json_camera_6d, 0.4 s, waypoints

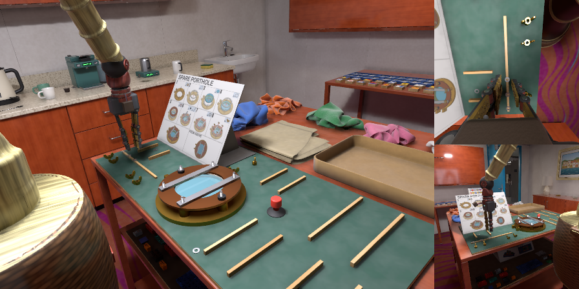R -307 -4 1068, 9 92 39, -78 30 -54, 24. Base. Camera 487, -8 -91 -40
{"arm": {"position": [-0.307, -0.004, 1.068], "rotation": [0.615, 0.260, -0.745, -0.784, 0.304, -0.541], "gripper": 0.024}, "base": [0.000, 0.000, 0.000]}

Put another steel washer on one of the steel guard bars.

{"arm": {"position": [-0.313, 0.002, 1.078], "rotation": [0.615, 0.270, -0.741, -0.784, 0.304, -0.540], "gripper": 0.024}, "base": [0.000, 0.000, 0.000]}
